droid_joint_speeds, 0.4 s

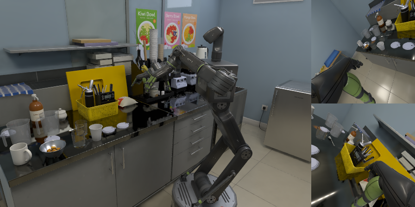R joints 77 76 -80 120 40 -67 65, 504 -362 244, 21 -10 -97, 95 -20 23, 71, tips 15 -12 123, 15 104 124, 6 44 74, -10 40 66, -21 39 59. L joints 109 62 -78 124 81 -91 61, 427 226 390, 0 0 -100, -100 0 0, 96, tips 15 12 123, 21 -106 124, 4 -106 125, -13 -107 122, -28 -104 102. Torso joints 473. Base. Camera 597 1340 707, -13 -93 -33, -99 13 2

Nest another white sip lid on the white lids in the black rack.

[-0.06, -0.88, -0.18, -0.51, -0.21, -0.54, 0.61, 0.26, 0.000, 0.000, 0.000, 0.000, 0.000, 0.000, 0.000, 0.000, 0.000, 0.000, 0.000, 0.000, 0.000, 0.000, 0.000, 0.00, 0.00, 0.00, 0.01, 0.00, 0.00, 0.00, 0.00, 0.000, 0.000, 0.000, 0.000, 0.000, 0.000, 0.000, 0.000, 0.000, 0.000, 0.000, 0.000, 0.000, 0.000, 0.000, 0.000, 0.000, 0.000, 0.000]
